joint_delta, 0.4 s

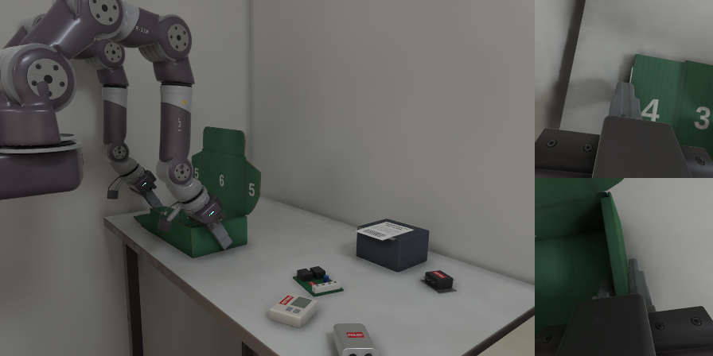R joints -14 42 47 96 12 -37 2, 450 -121 24, 54 0 -84, 0 -100 0, 14. L joints 15 42 46 96 -13 -38 -3, 452 267 26, 55 1 -84, 1 -100 0, 0. Torso joints 774. Base. Camera -67 -961 375, 60 77 -19, 79 -61 0

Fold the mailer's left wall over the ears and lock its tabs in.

R502515510487489472506497 L469434494554515520516501 T499 B500500500
